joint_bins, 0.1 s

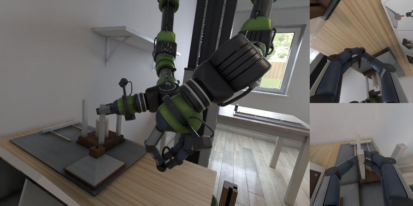R joints -29 18 49 -77 -78 -147, 526 -220 164, -12 -93 -35, -99 12 2, 7, tips 0 -13 144, 12 11 146, -12 12 146. L joints -7 26 54 43 -60 131, 621 58 129, -17 -23 -96, 69 -72 5, 5, tips 0 10 145, 12 -12 148, -12 -11 147. Torso joints 813. Base. Camera 907 157 314, -88 -42 -20, -45 89 11

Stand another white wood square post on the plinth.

128 128 128 128 128 128 0 128 121 130 128 134 130 128 134 130 128 128 128 128 128 128 0 128 128 128 128 128 128 128 128 128 128 128 128 128
